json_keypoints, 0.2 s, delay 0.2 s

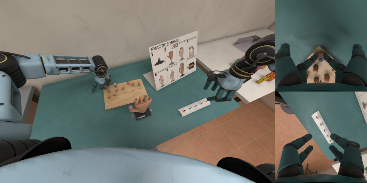R 390 -318 201, 0 0 -100, 100 -4 0, 45, tips 19 -31 131, 19 31 131, -19 31 131, -19 -31 131. L 506 293 37, 12 23 -97, 89 -45 0, 112, tips 19 84 122, 19 -84 122, -19 -15 131, -19 13 131. Base. Camera 124 7 566, 55 6 -83, 10 -99 0
{"right": {"points": [389.8, -317.8, 321.1, 357.4, -316.6, 201.0, 422.8, -319.4, 201.2], "thumb": [18.8, -30.5, 130.7], "index": [18.6, 31.1, 131.0], "middle": [-18.6, 31.1, 131.2], "ring": [-18.6, -30.8, 131.1]}, "left": {"points": [491.8, 265.1, 152.5, 564.6, 263.3, 36.6, 446.9, 322.3, 36.5], "thumb": [18.6, 84.0, 121.8], "index": [18.6, -83.7, 121.8], "middle": [-18.6, -14.6, 131.2], "ring": [-18.6, 13.1, 130.7]}, "base": [0.0, 0.0, 0.000]}

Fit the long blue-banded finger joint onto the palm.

{"right": {"points": [389.8, -317.7, 321.2, 357.4, -316.3, 201.1, 422.8, -319.1, 201.3], "thumb": [18.7, -31.2, 130.5], "index": [18.6, 31.7, 131.2], "middle": [-18.6, 31.7, 131.2], "ring": [-18.6, -31.2, 131.0]}, "left": {"points": [488.4, 238.8, 204.8, 561.2, 241.9, 88.9, 439.7, 292.9, 88.8], "thumb": [18.6, 84.0, 121.7], "index": [18.6, -83.3, 121.9], "middle": [-18.6, 0.4, 125.2], "ring": [-18.6, -1.8, 123.8]}, "base": [0.0, -0.1, 0.000]}
